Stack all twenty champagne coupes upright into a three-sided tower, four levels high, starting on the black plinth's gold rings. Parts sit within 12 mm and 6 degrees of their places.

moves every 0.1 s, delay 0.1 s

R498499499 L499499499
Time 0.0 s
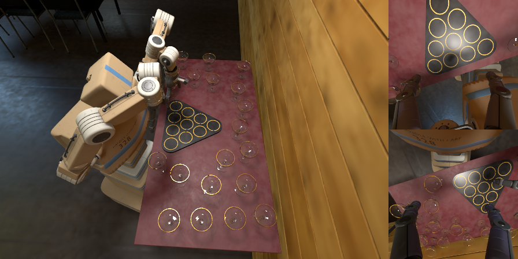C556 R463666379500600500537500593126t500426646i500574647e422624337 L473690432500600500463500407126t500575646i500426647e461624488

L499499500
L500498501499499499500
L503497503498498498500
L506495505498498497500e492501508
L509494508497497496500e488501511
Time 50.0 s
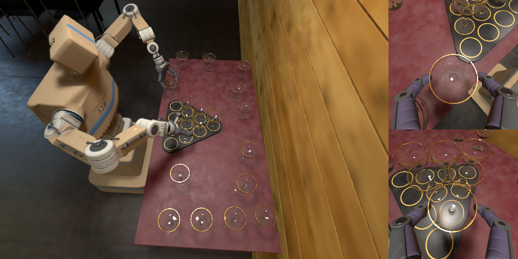C556 R486720400545575549573500432085t500447646i500549647e421649324 L460725492539585464432500426090t500555646i500449646e404652561

Lt500500501i500503500
R498500499 Lt500495501i500512500
Lt500490501i500519500
Lt500487500i500520499
Lt500485499i500521498
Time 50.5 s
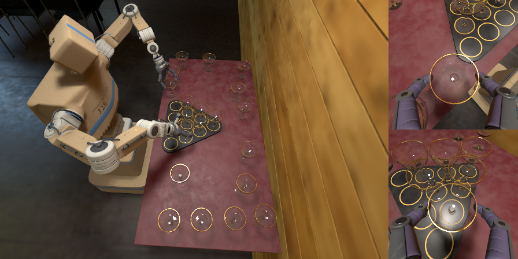C556 R486722399545575549573500432085t500447646i500548647e421650324 L460725492539585464432500426085t500553646i500452647e404652561

hold
Rt500508500i500488500 L499498499
Rt500501500i500499500 Lt500486500
Rt500498500i500502500 L499495499
Rt500496500i500504500 L499492499
R499499500t500492500i500510500 L499487498
Rt500490500i500512500 L499481495500499499500
R497496497t500495500i500509500 L499476490500497499500
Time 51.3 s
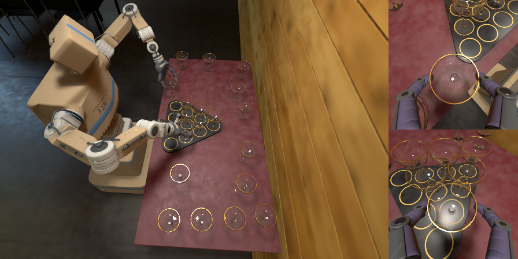C556 R486722399545575549573500432095t500442646i500554647e421650324 L460722491539585464432500426084t500553646i500452647e404651561

R494492492t500499500i500504500 L499472483500494500500
R490487484499502500500 L499472475500492500500e515471476
R487483474499504500500t500501500 L499476467500491500500e519466467
R487482463498507501500 L500483463500490500500
R491486454498510503500 L501490460500490500500
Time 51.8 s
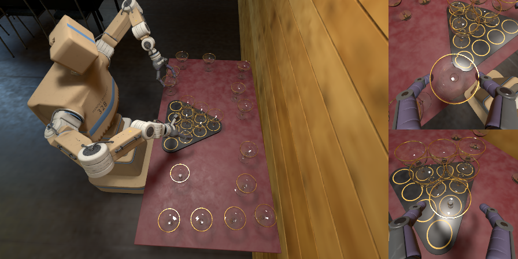C556 R483717393547575547571500430108t500437646i500562647e416647318 L460710481543585469441500419084t500553646i500452647e409638551

R495490449497512504500 L501497459500490500500
R497493447497513504500 L501501458499490500500
R499495447497513504500e481496485 L502503460499489499500
R499497447497514504500e483496488 L503505460499489499500
R500500449497514504500 L505506462499490500500
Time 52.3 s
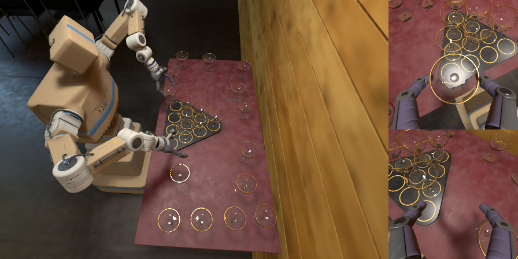C556 R480713365551580533554500416108t500437646i500562647e403645307 L462709459548585478458500409084t500553646i500452647e422627523

R500503452497513504500 L506507464500490500500e509500447
R500506457498512503500 L507506468500491499500e506502453
R500508467498511502500 L507504476499493499500e504505465
R499508479498508502500 L505503484499495499500
R499504489499504501500 L503502492
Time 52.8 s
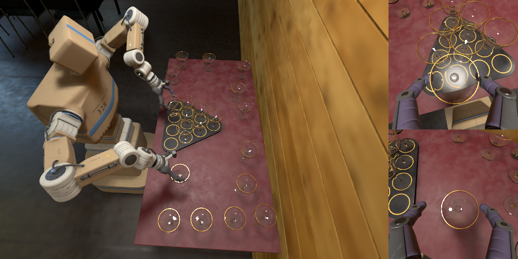C556 R480716340551584518533500406108t500437646i500562647e397646302 L466713441551585487475500403084t500553646i500452647e427627497

R499501495500502501500 L501500497500499500500
R499500499
hold
R499498501
hold
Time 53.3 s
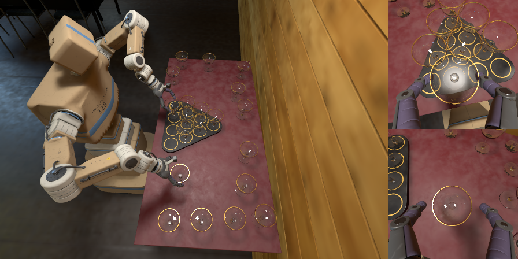C556 R480718336551585516529500404108t500437646i500562647e397647301 L467714438552585488477500403084t500553646i500452647e427627493

hold
hold
R499498502 L499499502
R499498503
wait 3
R499504501t500505500i500495500 L499503501
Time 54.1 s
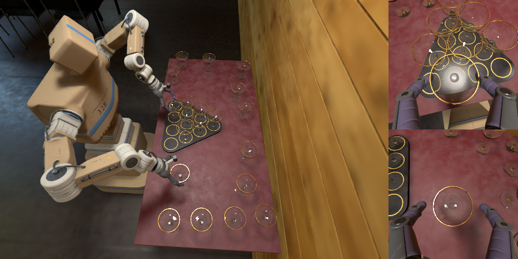C556 R481718337551585516529500404108t500437646i500562647e397647301 L467714438552585488477500403084t500553646i500452647e427628493

R499509501 L499507501
R499512500 L499509501
R499511500499500499500t500502500i500495500 L499510501499500501500
R499509501i500495500 L499508501
R499505501t500502500i500495500 L499506502500500500500
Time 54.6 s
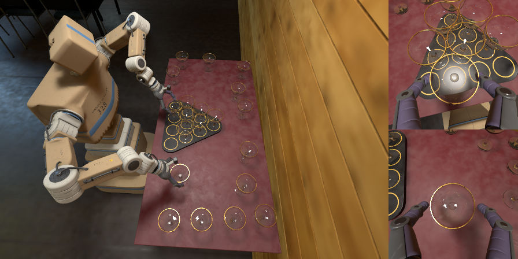C556 R481723337551585515529500404098t500442646i500557647e398649301 L467719438551585488477500403084t500553646i500452647e429630493

R499502501t500503500i500495500 L499505501
Rt500504500i500495500 L499503501
Ri500499500 L499501501
Rt500503500i500501500 L499500501
Rt500502500i500495500 L499500501
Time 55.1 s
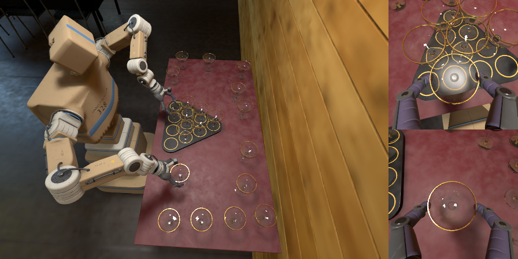C556 R481725337551585515529499404088t500446646i500551647e398650301 L467722438551585488477500403084t500553646i500452647e430632492

Rt500507501i500486500
Rt500512500i500479499
Rt500513500
Rt500515500i500479499 L499500501t500489500i500515499
R499497501 Lt500496500i500505500
R499497501501500500500 Lt500501500i500499500
R499497501 Lt500503500i500497500
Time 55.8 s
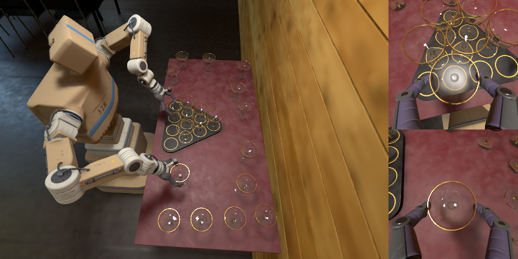C556 R481725337551585515529499404084t500447646i500549647e398650301 L467722438551585488477500403085t500554646i500452646e430632492

R499497501 Lt500505500i500495500
R499495501 Lt500512500i500486500
R498492502 L498498501t500508500i500488500
R498487503 L494493503t500503500i500493500
R497482505500499500500 L489487506
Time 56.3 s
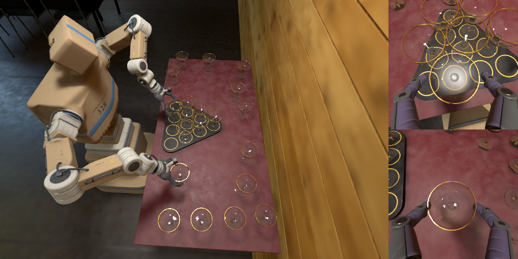C556 R480723337551585516529500404084t500447646i500548647e398650301 L467722439551585488477500403109t500564646i500439647e430632492

R495477509 L484481514500499500500t500499500
R493475514 L482477522500498501500
R490476520500499500500 L485477534501496502500
R488479525500498500500 L489480544501495502500
R486483528499498501500e503485509 L494484551500495502500e487491546
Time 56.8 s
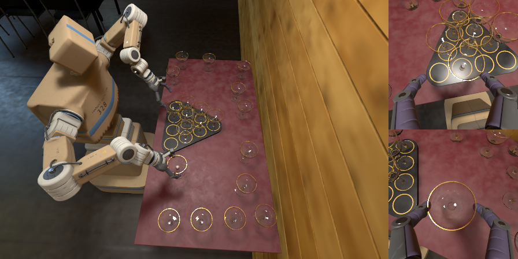C556 R477712344551584517531500405084t500447646i500548647e397645302 L459711450550586490481500402108t500563646i500438647e425625501

R485487529500498501500e504486510 L500488553500496501500e486497549
R484491530500497500500 L504492553501496501500
R484494530500496500500 L506495552501496501500
R484497530500496500500 L507496552500496501500
R485499532500496500500 L508498554500496500500
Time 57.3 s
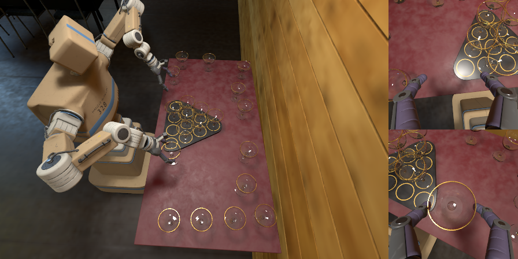C556 R469707360550585519536500407084t500447646i500548647e398639306 L461707478549587494488499401108t500563646i500438647e418624528

R486501532500497501500 L509499553501496500500e480517541
R486501532500497500500 L509499552501496499500e479518536
R487501532501497500500 L509500552501496499500e479521535
R489501532 L508501551501495499500e480523531
R490502532500498500500 L508502551500495499500e479524527
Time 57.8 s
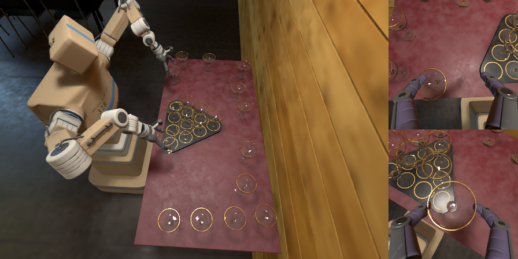C556 R463709377548585522541500409084t500447646i500548647e404634314 L466707507550587497495500400108t500563646i500438647e406635552

R491503533500498500500 L508502553500495499500
R493502533 L508503552501496498500
R495502533500499500500e515492531 L507505551501495498500
R499502532500498500500e514495532 L507506550501495499500
R502503532e515499531 L506508550501495499500
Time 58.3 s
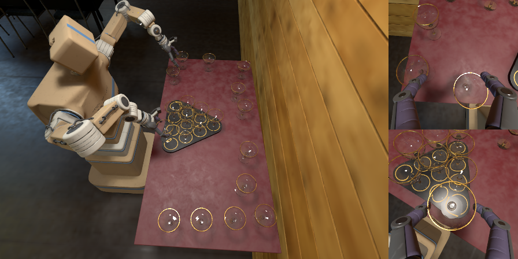C556 R459711395548585522543500410084t500447646i500548647e413630330 L471710536552586501504499400108t500563646i500438647e394649565

R504504530501498500500e514502529 L506510546501495498500
R506503528 L506511543501496498500
R507503521 L505511535501496499500
R507502516501499500500 L504510527
R505500509 L502505515501498500500
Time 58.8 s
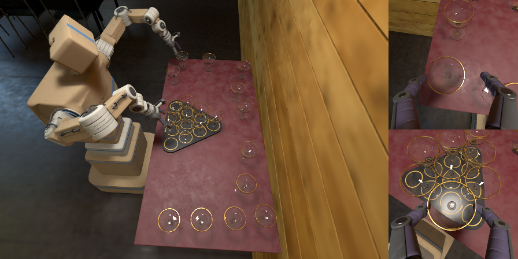C556 R463714410547585524545500411084t500447646i500548647e420630345 L475717559552585505511499401108t500563646i500438647e387658570

R502499504500499500500 L501501507
R500499501 L500499502e502503500
hold
hold
hold
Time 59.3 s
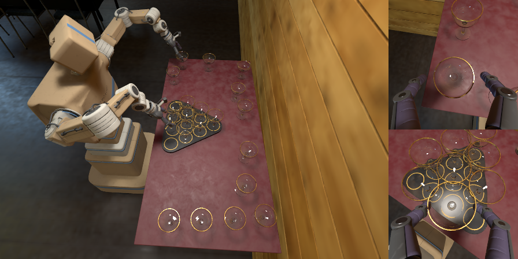C556 R464714413546585524546500411084t500447646i500548647e421631347 L476719562552585506512500401108t500563646i500438647e387660570

hold
hold
R499498498 L499498498
R498499497 L499497497
hold
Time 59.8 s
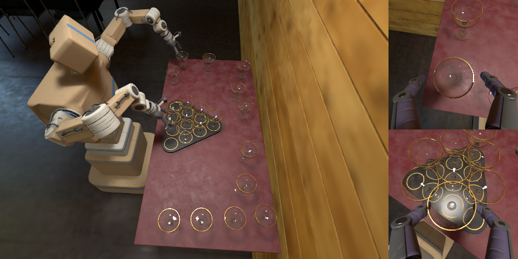C556 R464714412546585524546500411084t500447646i500548647e421631347 L476718562552585506512500401108t500563646i500438647e387660570

hold
hold
R500502499500500499500 L499504499500500499500t500495500i500505500
R500507499500500498500 L500509499
R500510499 L500512500t500496500i500505500
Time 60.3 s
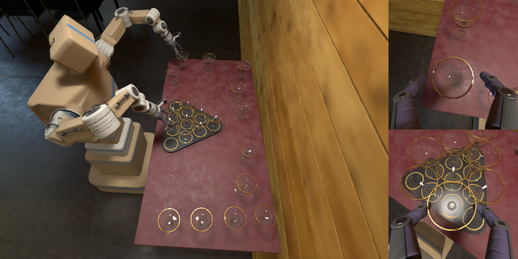C556 R464715412547585524546500411084t500447646i500548647e421631347 L476720562553585506513500401103t500560646i500441647e387661570

R500509499 L499511500t500497500i500505500
R499508499 L499508499i500505500
R498506499 L499505499t500498500i500505500
R499505499 Lt500497500i500505500
R499503499 L499499499t500496500i500505500
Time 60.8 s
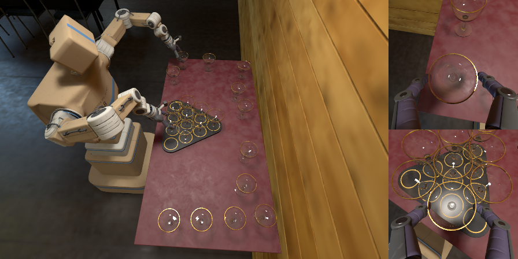C556 R465720412548584524546500411084t500447646i500548647e423635347 L476725562553585506513500401092t500556646i500448647e387663571

R499502499 Lt500496500i500505500
Lt500496500i500499500
Lt500501500i500501500
Lt500497501i500509500
Lt500491501i500517500
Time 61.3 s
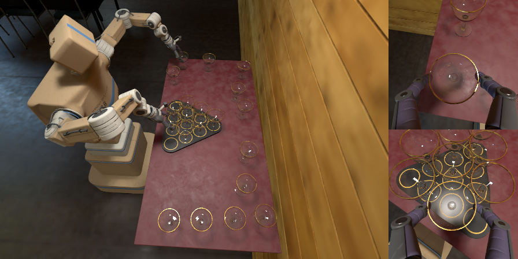C556 R465721412548584524546500411084t500447646i500548647e424636348 L476725562553585506512500401087t500553646i500450647e387663571

Lt500487500i500520499
R499500499t500511500i500485499 Lt500487500
Rt500504500i500495500 L499497499t500485499i500520498
Rt500499500i500501500 L499496499501500500500
Rt500497500i500503500 L499493498
Rt500495500i500505500 L499489497t500486500i500521498
Rt500488500i500513500 L499482496500502500500
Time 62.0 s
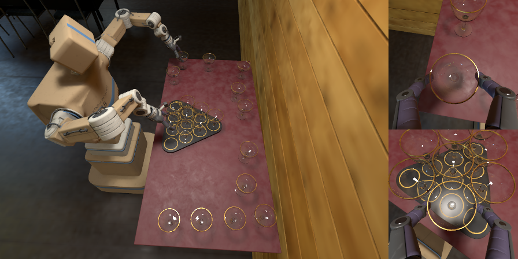C556 R465722412548584524546500411088t500445646i500551647e424636348 L476725562553585507512500401082t500552646i500453647e387662571

R498497499t500492500i500510500 L499475493500503500500
R494493496t500497500 L500468488500505500500
R489489491500501500500 L501463482500508500500
R485483482500502500500 L502462477500510500500
R484479473500504500500 L502465474500510500500
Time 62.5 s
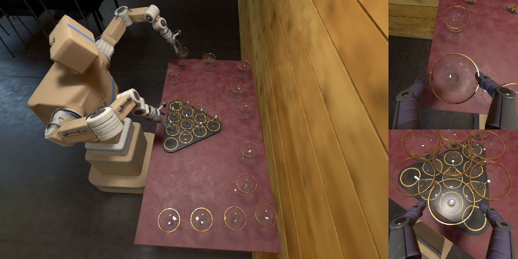C556 R463720410548584524546499411108t500437646i500561647e422634346 L477711557553585502504500400082t500552646i500453647e389658569

R487479461500506500500e479486469 L502466471500511500500
R492482454500507500500e477490463 L501469469500512500500
R497486450500508500500e477497461 L501473466500513500500
R501489448500509500500e477503460 L500476463500513500500
R503492448500509500500e477508462 L499481461500513500500
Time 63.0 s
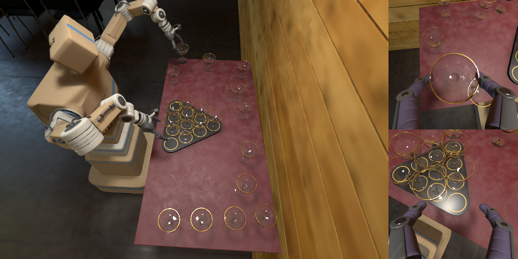C556 R457710389551584519536500407108t500437646i500562647e411628328 L478695541553585491483500402082t500552646i500453647e394648565

R504494447500508500500e476511464 L498486459500513500500e509484489
R505496448499508500500 L497492459500512500500
R505497448499508500500 L496497458499511500500
R506499447500508500500 L495502458499511500500
R506500447500508500500 L495506458500511500500
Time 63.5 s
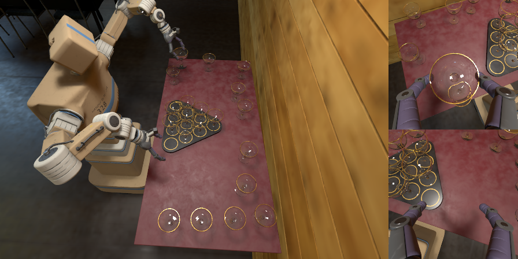C556 R460708361553584511521500402108t500437646i500562647e397635308 L477689519549585480461501408082t500552646i500453647e398641560

R507501447499508500500 L495509458500510500500
R507501449499508500500 L495511460499510500500
R507501449499508500500 L494514462499510500500
R507501448499509500500 L494516462499511500500e515498488
R507502449500509500500 L494517463500510500500
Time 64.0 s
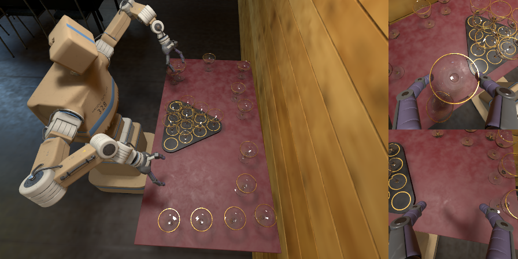C556 R464709332554584504507500400108t500437646i500562647e385646296 L475696496544585471444501417082t500552646i500453647e406640555

R508503448500510500500 L494518463500510500500
R508504449499510500500 L494519464499510500500
R508505451499510499500 L493519465499511500500
R507508453499509499500 L493519467499510500500
R506510456499509500500 L493517469500509500500
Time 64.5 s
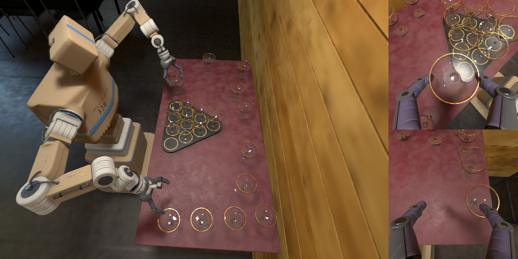C556 R469712304553585495490501401108t500437646i500562647e380653292 L472706476537585463429500429082t500552646i500453647e416641547

R505510465499507500500 L494514475500508500500
R504509474499506499500 L495511481499507500500
R501506484 L496506489499504500500
R500502493499502500500 L497502495
L498500498500501500500
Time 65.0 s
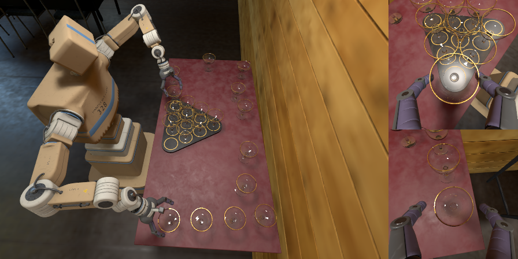C556 R471718286552585489478500402108t500437646i500562647e381656292 L469714463532585458421500439082t500552646i500453647e423643540

hold
hold
hold
hold
hold
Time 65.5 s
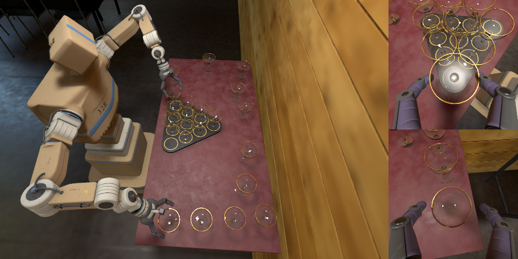C556 R471718285552585488477500403108t500437646i500562647e381656292 L469715462531585458420500440082t500552646i500453647e423643540

R499497502 L499499503
R499497503
hold
L499498502
hold
Rt500504500i500497500
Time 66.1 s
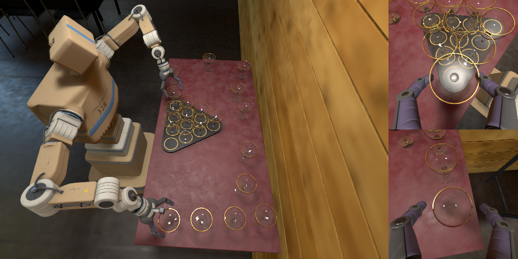C556 R471718286552585488477500403108t500437646i500562647e381656292 L469715463531585458420500440082t500552646i500453647e423643540

R500503501t500505500i500495500 L499502501
R501509500i500495500 L499507501499500499500
R500512500501500500500t500503500i500495500 L499510501
R499512500i500495500 L500510502e502504500
R499510500t500502500i500495500 L499508501
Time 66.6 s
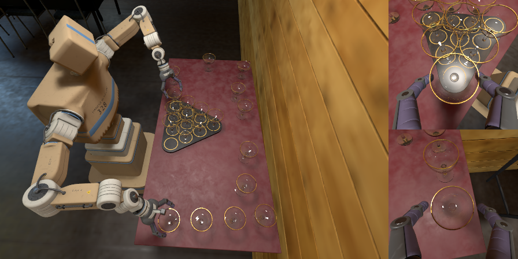C556 R472721286551585488477500403097t500442646i500556647e382657292 L469718463532585458420500440082t500552646i500453647e424646541

R499506501t500503500i500495500 L499506501
R499502501t500503500i500495500 L499504501
Rt500504500i500495500 L499503501
Ri500499500 L499502501
Ri500494500 L499501501
